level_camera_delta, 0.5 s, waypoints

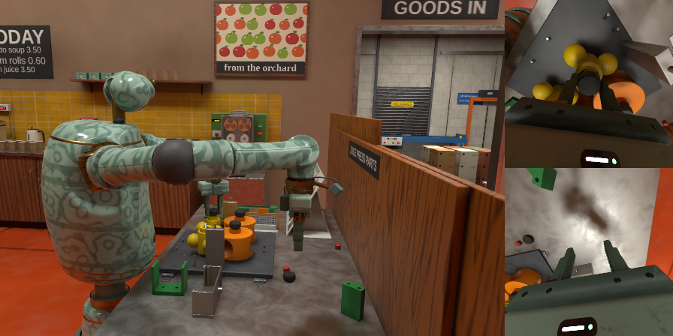R 114 318 828, 0 100 -1, -8 -1 -100, 54. L -144 408 1358, -1 100 1, 89 0 46, 39. Base. Camera 1418, 0 17 99, 100 -2 0

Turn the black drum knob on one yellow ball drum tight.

R500500500 L500500500499623501490 B500500500
